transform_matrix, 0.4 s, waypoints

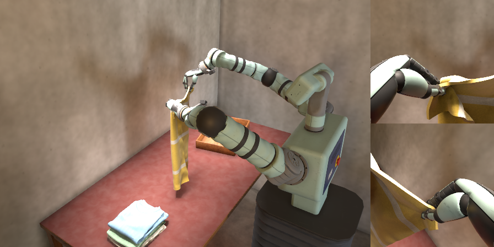R 625 -77 502, 11 22 -97, 92 36 19, 0, tips 13 32 106, 19 42 105, 4 42 106. L 574 112 503, 56 -64 -53, -81 -32 -49, 0, tips 17 -29 106, 18 -43 106, 4 -36 102. Base. Camera -215 1124 1151, 51 -70 -50, -82 -57 -2
right matrix: -0.387 0.915 0.113 0.625 0.908 0.357 0.221 -0.077 0.162 0.188 -0.969 0.502; gripper: 0.000; thumb: 0.013 0.032 0.106; index: 0.019 0.042 0.105; middle: 0.004 0.042 0.106
left matrix: -0.143 -0.813 0.564 0.574 -0.702 -0.318 -0.637 0.112 0.697 -0.488 -0.525 0.503; gripper: 0.000; thumb: 0.017 -0.029 0.106; index: 0.018 -0.043 0.106; middle: 0.004 -0.036 0.102
base: 0.000 0.000 0.000

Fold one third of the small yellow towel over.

right matrix: -0.359 0.924 0.130 0.622 0.923 0.331 0.195 -0.078 0.137 0.190 -0.972 0.504; thumb: 0.014 0.054 0.097; index: 0.016 0.027 0.099; middle: 0.004 0.035 0.103
left matrix: -0.294 -0.863 0.410 0.576 -0.721 -0.081 -0.688 0.115 0.627 -0.498 -0.599 0.505; thumb: 0.015 -0.056 0.096; index: 0.016 -0.027 0.099; middle: 0.004 -0.034 0.102
